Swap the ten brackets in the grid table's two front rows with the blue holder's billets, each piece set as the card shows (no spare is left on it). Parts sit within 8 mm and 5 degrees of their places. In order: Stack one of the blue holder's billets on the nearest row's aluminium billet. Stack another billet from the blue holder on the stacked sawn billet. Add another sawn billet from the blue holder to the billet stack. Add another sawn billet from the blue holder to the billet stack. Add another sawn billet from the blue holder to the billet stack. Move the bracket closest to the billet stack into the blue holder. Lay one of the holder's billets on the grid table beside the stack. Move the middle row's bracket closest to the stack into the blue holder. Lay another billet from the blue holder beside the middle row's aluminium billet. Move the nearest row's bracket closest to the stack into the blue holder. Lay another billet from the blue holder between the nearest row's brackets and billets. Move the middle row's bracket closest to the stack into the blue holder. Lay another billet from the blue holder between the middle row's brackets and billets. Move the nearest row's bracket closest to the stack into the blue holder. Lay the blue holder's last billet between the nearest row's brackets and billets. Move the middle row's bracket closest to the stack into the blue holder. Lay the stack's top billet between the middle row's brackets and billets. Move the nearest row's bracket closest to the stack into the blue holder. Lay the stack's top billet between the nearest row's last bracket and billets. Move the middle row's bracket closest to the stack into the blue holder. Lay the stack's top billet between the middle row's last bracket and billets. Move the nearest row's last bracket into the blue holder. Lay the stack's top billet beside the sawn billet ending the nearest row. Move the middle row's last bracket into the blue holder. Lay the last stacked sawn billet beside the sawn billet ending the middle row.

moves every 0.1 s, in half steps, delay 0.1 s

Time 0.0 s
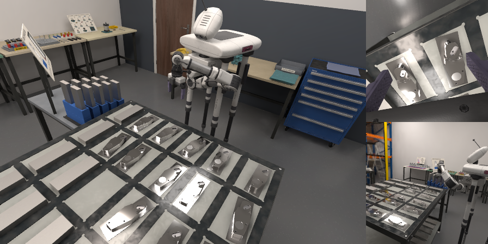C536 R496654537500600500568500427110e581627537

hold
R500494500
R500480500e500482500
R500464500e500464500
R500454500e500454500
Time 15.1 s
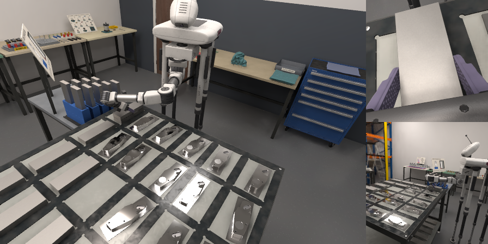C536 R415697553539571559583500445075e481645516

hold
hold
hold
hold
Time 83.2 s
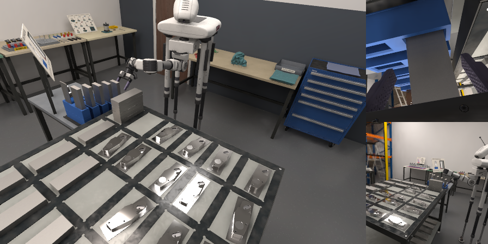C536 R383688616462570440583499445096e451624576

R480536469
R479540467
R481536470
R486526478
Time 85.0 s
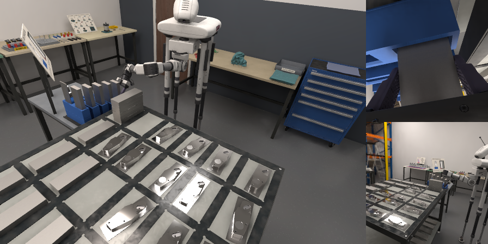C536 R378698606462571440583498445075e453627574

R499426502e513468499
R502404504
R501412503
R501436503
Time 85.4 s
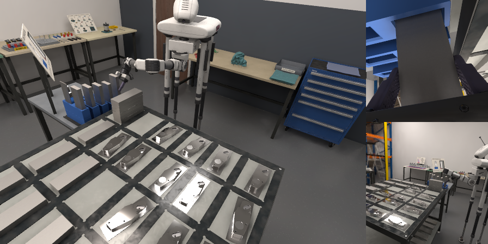C536 R378681607462571441583498445075e456620574

R502464501
hold
hold
hold
R504490501499498504500
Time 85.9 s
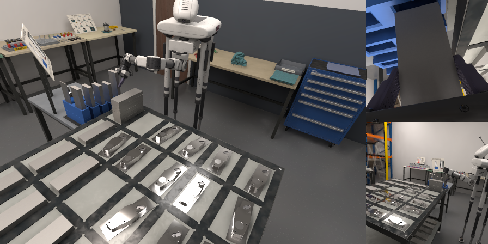C536 R378678607462571441583499445075e457617574

R511486495500494507500
R521478487503490509500
R528472483507484514500
R537466477511478519500
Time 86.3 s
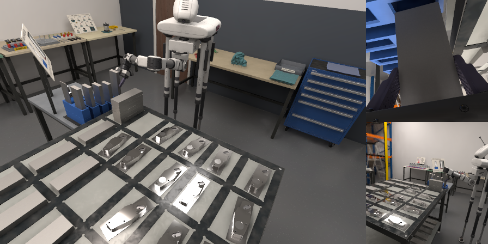C536 R381675605462571440586504450075e462617572

R544464474513474521500
R546462471513474521500
R546462468513474523500e560510475
R546460468513472523500e559514477
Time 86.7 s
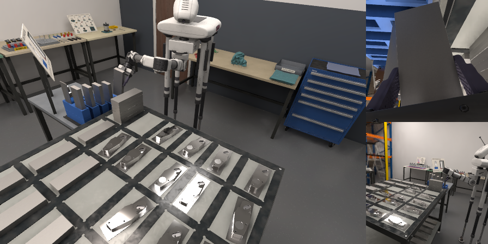C536 R390669599462571441592523468075e474618566

R546460468513472523500e558510481
R543462469513472523500e559506484
R543462469514472522500e563486492
R540464469513474521500e569468498
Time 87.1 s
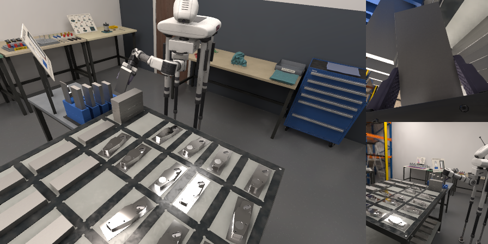C536 R400662592462571441591541491075e488619563

R538462468512474522500e566482499
R537462467513472523500e562504494
R536464464514472522500e558514493
R535464463513474521500e554516495
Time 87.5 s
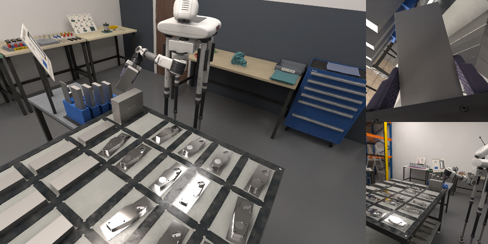C536 R408655585462571441582556514075e501619562

R535466466512474522500e556510499
R535466466513472523500e565488508
R533468465513472523500e564482512
R535470463514474522500e555500511
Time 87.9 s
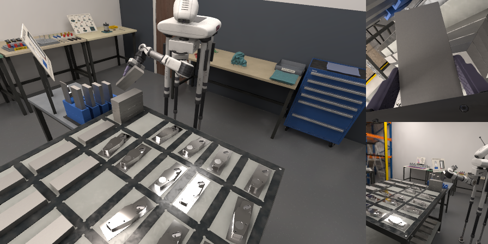C536 R416649577462571441566565536075e515619563

R535472463513474521500
R533474462513472523500
R533476462513472523500
R535478463514474522500
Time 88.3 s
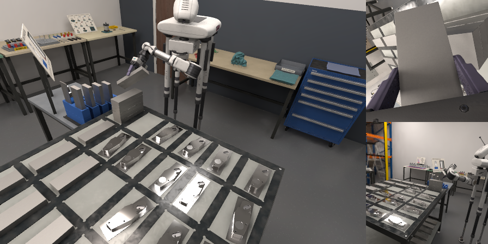C536 R423644568462571441545570556075e525624564

R536484461513474521500
R537488460512474522500
R537492460513474523500
R537498460513474523500
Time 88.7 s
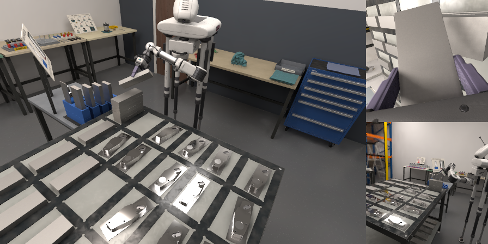C536 R430643559462571441521569570075e535632566

R537504460514472522500
R537508460514472522500
R536512461514474522500
R533520462512474522500
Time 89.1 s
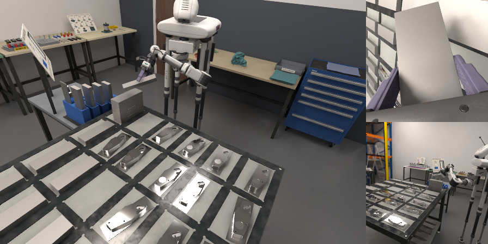C536 R438645550462572442494561579075e543641569

R533526462512474522500
R532534464514474522500
R528540466514474522500
R522550467514474522500e515570520
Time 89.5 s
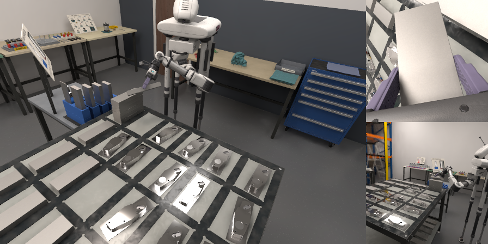C536 R445653541461571441469549581075e549653573

R520556470514472522500
R519562472514472522500
R516566472513474523500
R513570473513474523500
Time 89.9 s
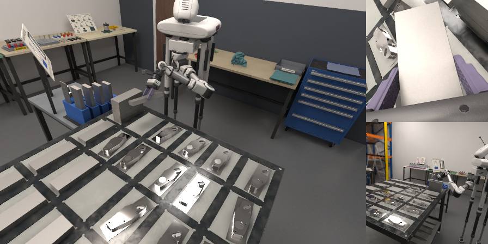C536 R449668534462571441445534576075e551670579

R512572475514474522500
R511574476514474522500
R510574478514476522500
R508564481513478521500
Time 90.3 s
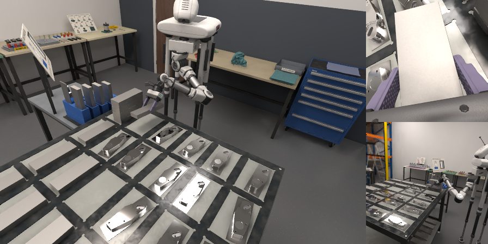C536 R452686528462571441426515566075e551686588

R507550486510482517500
R506532492507488512500
R505516496503494507500
R502504501501496503500
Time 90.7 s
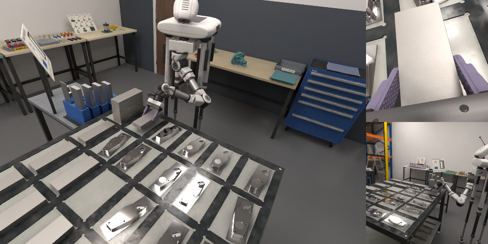C536 R453697524461571441418502557075e550694593

hold
hold
hold
hold
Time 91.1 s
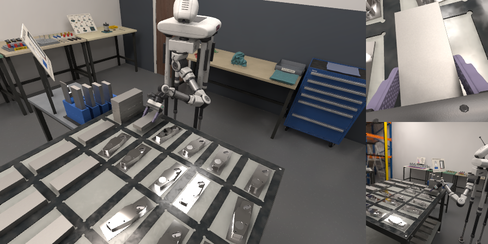C536 R453698524462571441417502556075e549694593

hold
R503492502
R503490502
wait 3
R501508503
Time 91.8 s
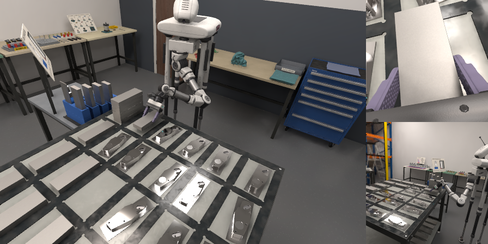C536 R453697524462571441417502556075e550694593

R502522504501500503500
R502526504
R501522503500500500500
R502512504
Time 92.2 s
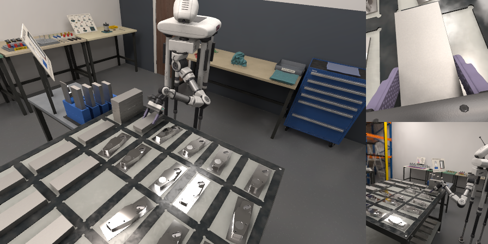C536 R454703524461571442417501556075e550698596

R502504504
R507496504
R508500503500500500513
R506498502
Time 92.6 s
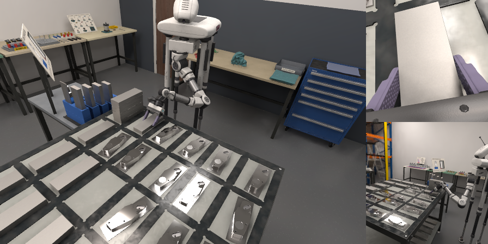C536 R454705525462572442417501556075e550698598

R504498501500500500500
hold
hold
hold
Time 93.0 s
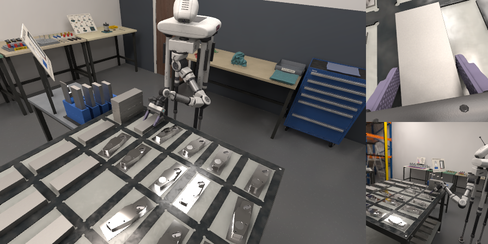C536 R455705525461571441417501556088e551698598

R499502502
hold
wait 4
R500502500
hold
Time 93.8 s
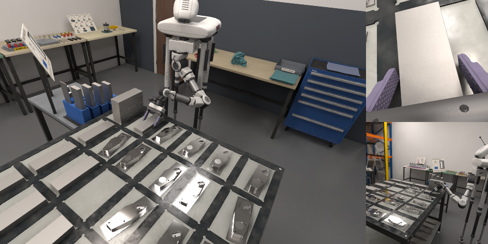C536 R455705525462572442417501556088e551698598

hold
hold
R500492500
R498480499
R498466499
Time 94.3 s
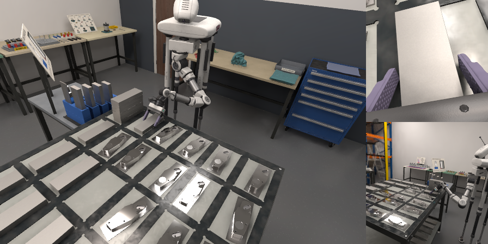C536 R455704525462572442417501556088e551698597

R498458496
R486464481500498500500
R471474461500496500503
R456480444500494500500
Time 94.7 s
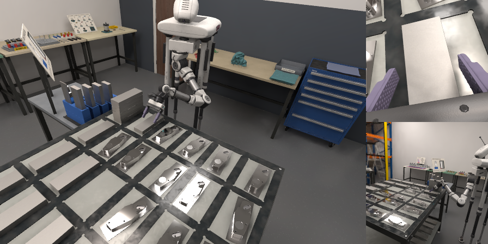C536 R453696522462572441417501555088e547692589

R447480433500494500500
R441482426500494500500
R439486423499492502500
R437488421497492501500
